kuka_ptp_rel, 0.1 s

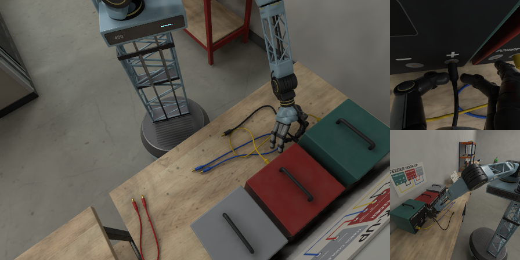R joints -79 84 -37 83 75 -1 80, 647 594 933, 64 9 -77, 21 -97 7, 22, tips 0 -24 157, 30 97 175, 0 21 161, -30 97 175. Torso joints 835. Base. Camera 1019 143 1952, -47 1 -88, 22 97 -11

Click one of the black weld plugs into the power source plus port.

PTP_REL {A1 2.89, A2 -2.01, A3 4.77, A4 1.02, A5 -3.35, A6 -4.08, A7 -1.48}
GRIP(21.5)
SET_thumb({thumb_x 0.0, thumb_y 1.3, thumb_z 0.0})
SET_index({index_x 0.0, index_y 3.4, index_z -2.6})
SET_ring({ring_x 0.0, ring_y 2.5, ring_z -1.6})
